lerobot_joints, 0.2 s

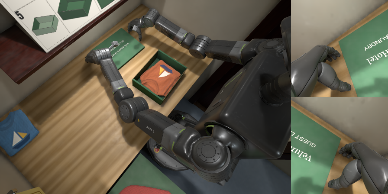R joints 47 10 -18 56 12 -62 19, 671 -219 23, 0 5 -100, 99 -12 0, 83, tips 15 -2 124, 21 96 125, 4 96 125, -12 97 121, -27 97 106. L joints 58 1 -38 40 19 -55 27, 690 86 24, 0 -5 -100, -100 0 0, 84, tips 15 3 125, 21 -96 126, 4 -96 126, -13 -96 122, -27 -97 106. Torso joints 322. Base. Camera 179 350 857, 18 -31 -93, -77 -63 6
{"right_j1.pos": 47.5, "right_j2.pos": 9.8, "right_j3.pos": -18.3, "right_j4.pos": 55.6, "right_j5.pos": 11.7, "right_j6.pos": -62.5, "right_j7.pos": 18.8, "right_grip.pos": 87, "right_thumb_x.pos": 14.8, "right_thumb_y.pos": -2.3, "right_thumb_z.pos": 124.3, "right_index_x.pos": 21.2, "right_index_y.pos": 96.0, "right_index_z.pos": 125.2, "right_middle_x.pos": 3.9, "right_middle_y.pos": 96.0, "right_middle_z.pos": 125.1, "right_ring_x.pos": -12.2, "right_ring_y.pos": 96.6, "right_ring_z.pos": 121.3, "right_little_x.pos": -27.5, "right_little_y.pos": 97.3, "right_little_z.pos": 105.9, "left_j1.pos": 58.3, "left_j2.pos": 1.1, "left_j3.pos": -38.2, "left_j4.pos": 39.6, "left_j5.pos": 18.6, "left_j6.pos": -54.8, "left_j7.pos": 27.5, "left_grip.pos": 87, "left_thumb_x.pos": 15.2, "left_thumb_y.pos": 2.7, "left_thumb_z.pos": 124.6, "left_index_x.pos": 21.2, "left_index_y.pos": -95.9, "left_index_z.pos": 125.9, "left_middle_x.pos": 3.8, "left_middle_y.pos": -95.8, "left_middle_z.pos": 125.7, "left_ring_x.pos": -12.8, "left_ring_y.pos": -96.0, "left_ring_z.pos": 121.9, "left_little_x.pos": -27.4, "left_little_y.pos": -96.7, "left_little_z.pos": 105.7, "t1.pos": 322.3, "forward.pos": 0.0, "left.pos": 0.0, "turn_left.pos": 0.0}

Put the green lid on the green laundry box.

{"right_j1.pos": 47.4, "right_j2.pos": 9.7, "right_j3.pos": -18.3, "right_j4.pos": 55.0, "right_j5.pos": 11.7, "right_j6.pos": -61.9, "right_j7.pos": 18.8, "right_grip.pos": 87, "right_thumb_x.pos": 14.9, "right_thumb_y.pos": -2.2, "right_thumb_z.pos": 124.3, "right_index_x.pos": 21.2, "right_index_y.pos": 96.1, "right_index_z.pos": 125.2, "right_middle_x.pos": 4.0, "right_middle_y.pos": 96.2, "right_middle_z.pos": 125.1, "right_ring_x.pos": -12.1, "right_ring_y.pos": 96.8, "right_ring_z.pos": 121.3, "right_little_x.pos": -27.4, "right_little_y.pos": 97.3, "right_little_z.pos": 105.9, "left_j1.pos": 58.2, "left_j2.pos": 0.8, "left_j3.pos": -38.2, "left_j4.pos": 38.6, "left_j5.pos": 18.6, "left_j6.pos": -54.0, "left_j7.pos": 27.4, "left_grip.pos": 87, "left_thumb_x.pos": 15.3, "left_thumb_y.pos": 2.6, "left_thumb_z.pos": 124.6, "left_index_x.pos": 21.1, "left_index_y.pos": -96.1, "left_index_z.pos": 125.8, "left_middle_x.pos": 3.9, "left_middle_y.pos": -96.0, "left_middle_z.pos": 125.7, "left_ring_x.pos": -12.8, "left_ring_y.pos": -96.2, "left_ring_z.pos": 121.9, "left_little_x.pos": -27.4, "left_little_y.pos": -96.7, "left_little_z.pos": 105.7, "t1.pos": 322.3, "forward.pos": 0.0, "left.pos": -0.1, "turn_left.pos": 0.0}
